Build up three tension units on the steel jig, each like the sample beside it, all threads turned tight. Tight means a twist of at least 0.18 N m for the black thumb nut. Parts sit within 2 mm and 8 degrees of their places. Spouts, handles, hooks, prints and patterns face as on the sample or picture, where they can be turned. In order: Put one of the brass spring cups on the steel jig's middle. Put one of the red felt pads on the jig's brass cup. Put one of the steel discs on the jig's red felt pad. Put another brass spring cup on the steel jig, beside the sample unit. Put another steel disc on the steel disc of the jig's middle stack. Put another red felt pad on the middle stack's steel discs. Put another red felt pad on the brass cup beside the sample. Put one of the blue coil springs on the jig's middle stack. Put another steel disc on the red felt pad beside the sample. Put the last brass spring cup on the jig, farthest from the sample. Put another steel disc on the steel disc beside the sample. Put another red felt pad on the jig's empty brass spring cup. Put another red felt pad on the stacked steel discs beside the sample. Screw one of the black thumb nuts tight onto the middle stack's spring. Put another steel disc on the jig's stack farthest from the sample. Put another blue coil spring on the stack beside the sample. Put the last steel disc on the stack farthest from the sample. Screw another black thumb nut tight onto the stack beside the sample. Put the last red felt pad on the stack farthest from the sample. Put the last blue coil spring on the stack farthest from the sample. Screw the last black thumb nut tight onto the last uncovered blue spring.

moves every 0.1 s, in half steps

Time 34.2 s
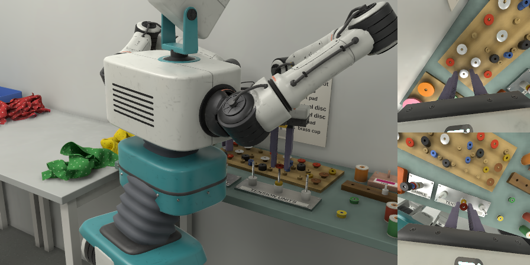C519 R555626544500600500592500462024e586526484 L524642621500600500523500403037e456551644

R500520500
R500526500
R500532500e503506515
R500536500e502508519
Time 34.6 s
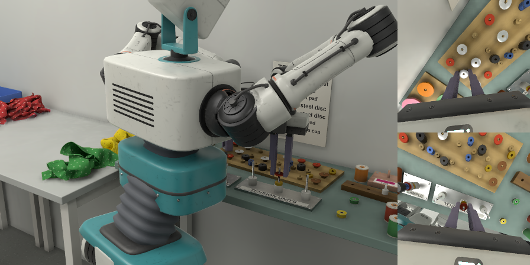C519 R555632544500600500592500462024e587527487 L524642621500600500524500403027e456551644

R500532500e505510515
R500524500500500500510e503506513
R500512500500500500506e502504507 L500500500500500500493
R500504500 L500496500500500500504
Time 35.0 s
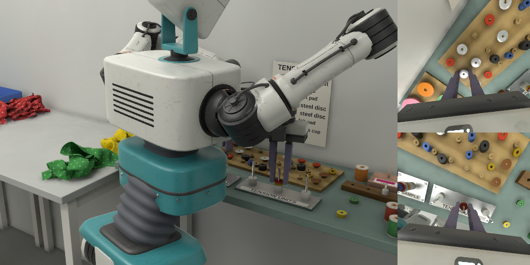C519 R555637544500600500592500462034e587529489 L524642621500600500524500403027e456551644

L500482500
L499468494
L494458466e500472492
R500494500 L491452434e507462487
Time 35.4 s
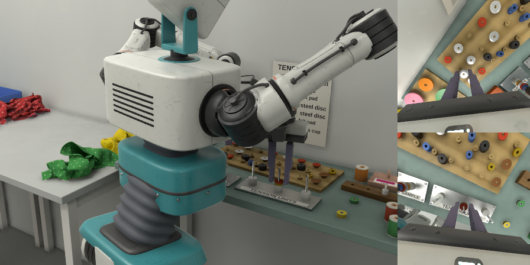C519 R555637544500600500592500462030e588529489 L523634616500600500524500403027e455548643

R500482500 L498456413e527466484
R502466500 L505466401e546468478
R504450501 L515474395e562468472
R510442500 L526478393e574472464
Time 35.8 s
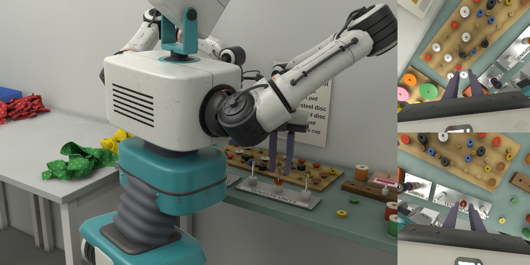C519 R555628544500600500592500462030e586527485 L525627594500600501524501403027e465540638

R539460509506500499500 L533480395e580474458
R569486521513500497500 L539484398e580478449
R590506530517500496500e525542455 L545486400e579484443
R595516541521500497500e532556460 L550488401e579490437
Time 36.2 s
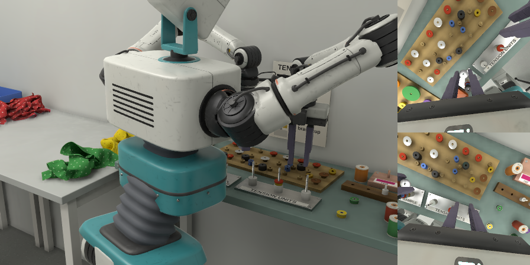C519 R571625549502599511592502462030e589531476 L534623571499600501524501403027e484535627

R597520548522500495500e527554472 L558490405e576494432
R594524553522500493500e527560480 L561492410e571500429
R587526558524500493500 L567494417e564506429
R581528558522502495500 L569496426
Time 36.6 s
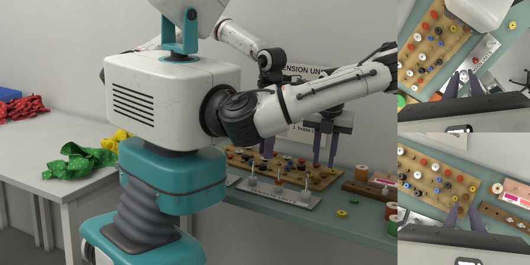C519 R591631561505596527593506462030e595543471 L548622552499600501524501403027e501535610

R564522552518500494500 L561498445
R543516543515500495500 L550500465
R524510528 L533502481
R512506517505500497500 L518502492
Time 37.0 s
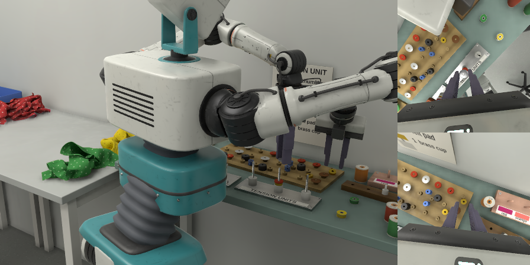C519 R600634568507594535593507463030e597548473 L558622545499600500524500403027e509538600

R504502509 L509500498
R501502504502500500500 L502500499
hold
hold
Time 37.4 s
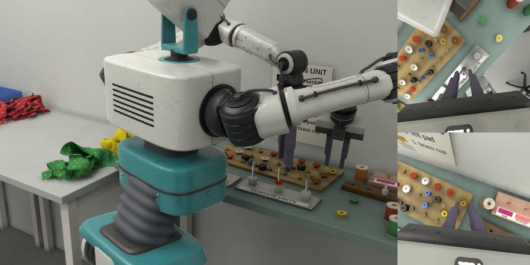C519 R600635569507593536593507463030e597549474 L558622545500600500524500403027e509539599

hold
hold
L490508498
L481516495
L482516496
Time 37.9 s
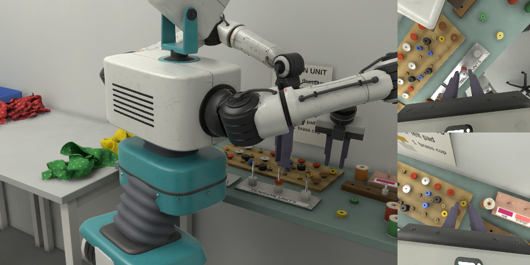C519 R600635569507593536593507463030e597549474 L556624544500600500524500403027e509539600

L490514498
L496516499
L500516500
L500518500
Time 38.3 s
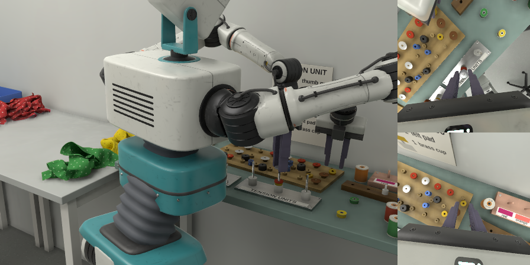C519 R600635569507593536593507463030e597549474 L555627544500600500524500403027e509540600

L500522500
R501510504497500503500 L500528500
R502520509495500505500 L500532500
R502528511495498505500 L500530500e503504497
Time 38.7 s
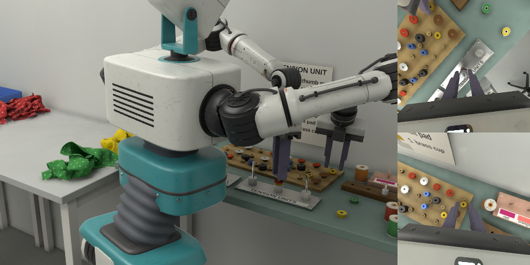C519 R600638571505594533593508463030e597550476 L555634544500600500524500403027e510543600

R500530510 L500522500500500500510e503504497
R500522508 L500510500
R501512504 L502504500
hold
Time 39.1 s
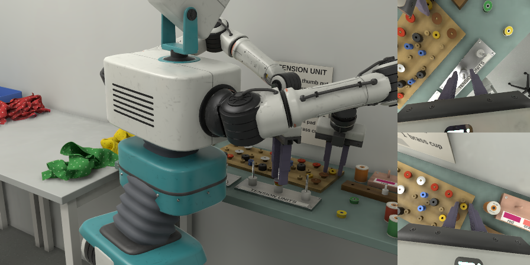C519 R600642572504594533593509463030e598552479 L555636544500600500524500403037e511544599

hold
R500500500500500500485
hold
hold
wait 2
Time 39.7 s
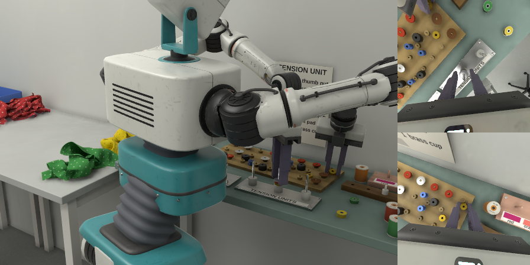C519 R600642572504594533593509463021e598552480 L555636544500600500524500403037e511544599

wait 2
R500500500500500500493
L500496500
L500484500
R500500500500500500504 L500470502
L497456503
